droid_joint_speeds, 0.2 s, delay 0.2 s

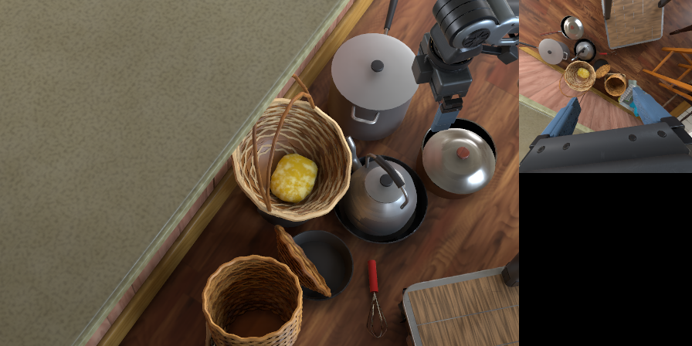R joints 118 102 -54 116 119 -115 8, 467 -346 1058, 0 0 -100, 0 100 0, 94. Torso joints 129. Camera 899 264 2257, -10 -40 -91, -98 20 2

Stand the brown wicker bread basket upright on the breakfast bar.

[0.00, 0.00, -0.01, 0.00, 0.00, 0.01, 0.00, 0.00, -0.093]
